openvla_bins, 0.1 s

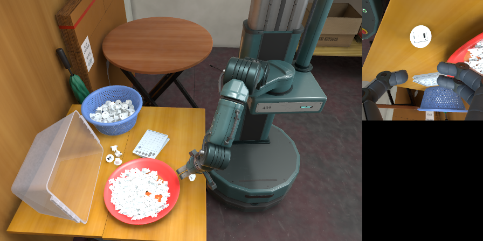R 29 161 928, -27 29 92, -81 46 -38, 33, tips 0 -24 108, 10 23 109, -10 23 109. Camera 826, -1 -71 -70

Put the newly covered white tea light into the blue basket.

127 129 129 112 141 150 78 128 128 128 128 128 128 128 128 128
